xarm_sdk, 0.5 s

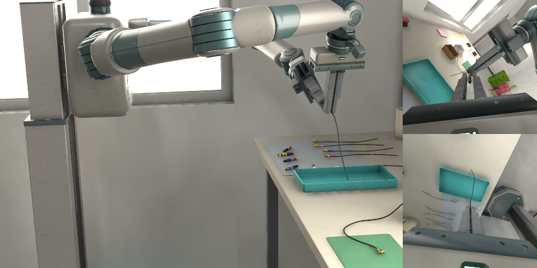R 661 -369 210, -3 30 -95, -99 -13 0, 3. L 655 -331 215, 12 -95 -30, -47 -32 83, 16. Camera 232 -1939 563, 6 97 -25, 100 -7 -3
right.set_servo_cartesian([660.5, -368.9, 210.5, -179.8, 17.4, -82.6])
right.set_gripper_position(22)
left.set_servo_cartesian([655.5, -331.1, 215.3, 109.7, -28.7, -2.6])
left.set_gripper_position(107)

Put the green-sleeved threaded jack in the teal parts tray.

right.set_servo_cartesian([660.5, -368.9, 210.6, -179.6, 17.3, -82.5])
right.set_gripper_position(0)
left.set_servo_cartesian([655.2, -330.0, 215.5, 114.2, -44.8, -10.9])
left.set_gripper_position(91)
